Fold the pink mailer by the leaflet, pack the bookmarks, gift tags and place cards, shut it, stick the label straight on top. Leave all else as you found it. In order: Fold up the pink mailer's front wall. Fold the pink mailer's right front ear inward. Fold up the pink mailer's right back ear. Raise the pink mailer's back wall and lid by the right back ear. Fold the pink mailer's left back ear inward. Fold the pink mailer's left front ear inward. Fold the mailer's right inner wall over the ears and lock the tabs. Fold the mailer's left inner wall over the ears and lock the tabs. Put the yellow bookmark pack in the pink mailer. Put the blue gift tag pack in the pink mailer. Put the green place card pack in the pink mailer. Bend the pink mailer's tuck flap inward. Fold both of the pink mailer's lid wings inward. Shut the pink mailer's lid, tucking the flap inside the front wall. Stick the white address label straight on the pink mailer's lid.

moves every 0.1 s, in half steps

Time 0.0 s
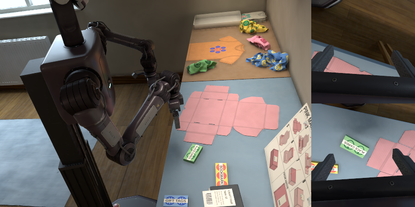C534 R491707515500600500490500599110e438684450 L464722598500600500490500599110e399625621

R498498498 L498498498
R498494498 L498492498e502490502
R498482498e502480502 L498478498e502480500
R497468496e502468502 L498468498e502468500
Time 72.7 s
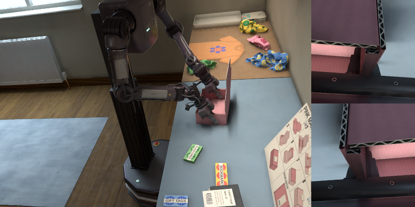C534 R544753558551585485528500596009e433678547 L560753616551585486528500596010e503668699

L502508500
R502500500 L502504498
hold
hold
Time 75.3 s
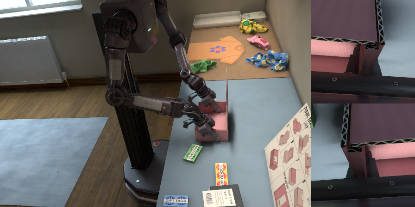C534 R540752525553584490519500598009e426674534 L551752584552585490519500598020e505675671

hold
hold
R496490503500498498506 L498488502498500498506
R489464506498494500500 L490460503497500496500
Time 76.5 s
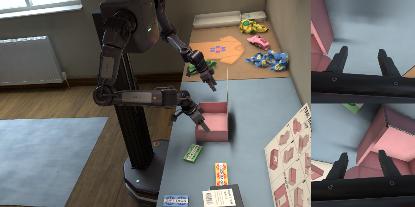C534 R524729521543590507467508594057e418664520 L552730612542590490520501598057e490672699

R475502453492446515504 L532502613504498512500e392504505
R479502448492444515500 L527502607503498510500e396510476
R480502444490442515503 L523502598503500508500e417512457
R480500442490440515500e556450438 L515500567503500506500e455510464
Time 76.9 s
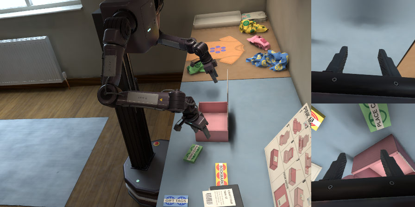C534 R519729509527595516430508571064e428658509 L558730635535593492520501598057e467673695

R480500440490440515504e559436433 L506500527502498502503
R479500438490444515500e557442448
R481500446492448515500e554456466 L502498502500500500500
R485498464495464509500e538474483
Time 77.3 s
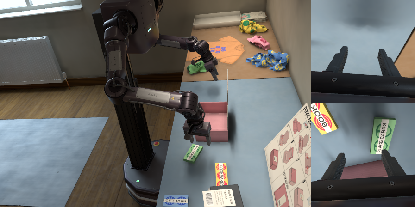C534 R515730496508598518406501535068e440645497 L559730638534594493520500598061e466674693

Re517490494
R496498501498498500500
hold
hold
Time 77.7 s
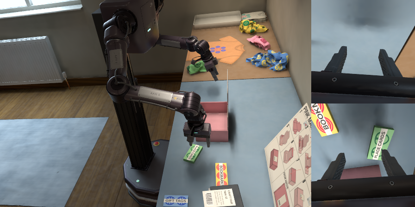C534 R514730494506598517404501529068e441644496 L558730638534594493520500598060e466674693

hold
hold
L498500502
R499498504 L497500505
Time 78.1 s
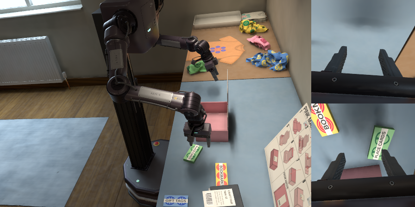C534 R515730494506598517404501529068e441644496 L559730638534594493520500598060e466674693

R497498506 L497500506
hold
hold
R500498502
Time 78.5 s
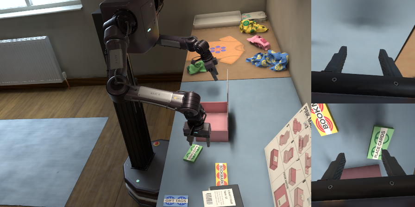C534 R515730494506598517404501529068e441644496 L558730639534594493520500598060e465673693

hold
B501497502
B503488506
B507475513
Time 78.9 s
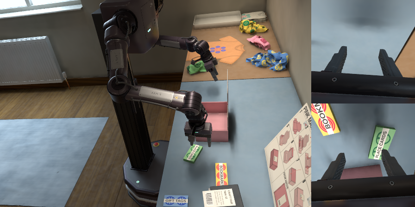C534 R516729493505599516404501528068e442644494 L558731638534594493519501598060e464674692

B511463519
B513455524
B515450526
B515449527
